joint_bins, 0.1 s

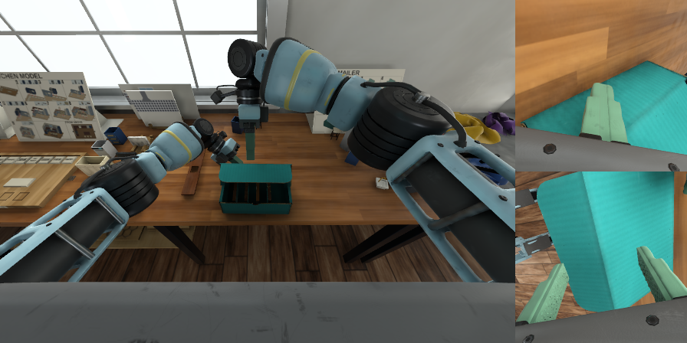R joints 114 -3 -85 48 105 -108 -35, 519 18 1034, -36 0 -93, 93 0 -36, 74. L joints 90 8 -72 28 113 -78 -5, 617 56 846, -17 -69 -71, -17 -69 71, 0. Torso joints 450. Base. Head 0 50. Camera 165 0 1360, 64 0 -77, 0 -100 0

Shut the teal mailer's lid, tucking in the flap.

124 130 128 133 127 131 132 171 128 128 128 129 128 127 127 0 128 128 128 128 128 128
